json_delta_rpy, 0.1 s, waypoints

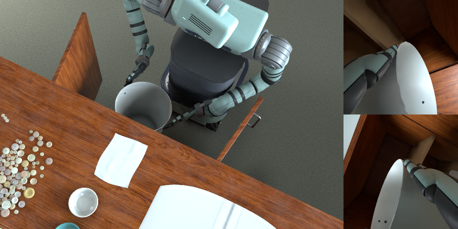R 337 -209 528, 56 77 31, 83 -51 -21, 27, tips 47 87 62, 23 121 80, 3 133 81. L 393 -47 535, -1 -99 15, -94 6 33, 26, tips 47 -87 63, 23 -120 82, 2 -131 83. Camera 981 136 2067, -34 -10 -93, -43 90 6

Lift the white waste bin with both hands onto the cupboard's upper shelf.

{"right": {"position": {"x": 3.5, "y": 29.1, "z": 68.6}, "rotation": {"roll": -3.0, "pitch": -11.5, "yaw": 5.1}, "grip": 0.16, "thumb": {"thumb_x": 0.1, "thumb_y": 0.0, "thumb_z": 0.0}, "index": {"index_x": -1.0, "index_y": -1.0, "index_z": 2.0}, "middle": {"middle_x": -0.8, "middle_y": -19.6, "middle_z": 19.3}}, "left": {"position": {"x": -11.1, "y": 19.1, "z": 69.1}, "rotation": {"roll": -3.6, "pitch": -11.7, "yaw": 1.5}, "grip": 0.13, "thumb": {"thumb_x": 0.4, "thumb_y": 0.0, "thumb_z": 0.4}, "index": {"index_x": -2.0, "index_y": 2.0, "index_z": 3.0}, "middle": {"middle_x": 2.2, "middle_y": 18.4, "middle_z": 16.6}}}
